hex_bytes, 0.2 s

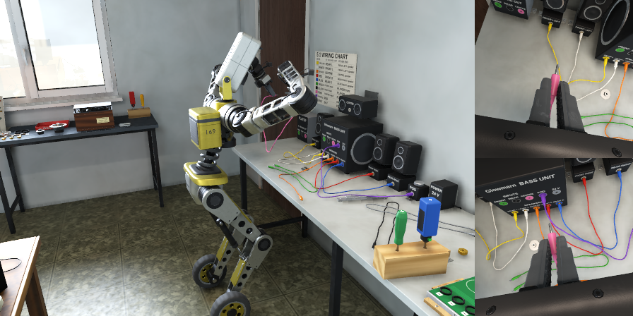R 315 340 1669, 53 82 21, 36 1 -93, 8. L 179 336 2025, 53 82 20, 36 0 -93, 9. Base. Camera 698, -1 33 95, 100 4 0

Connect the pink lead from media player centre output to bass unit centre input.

80C7F67FC800800800FF08057F77FD800800800FFF8677FF7BC
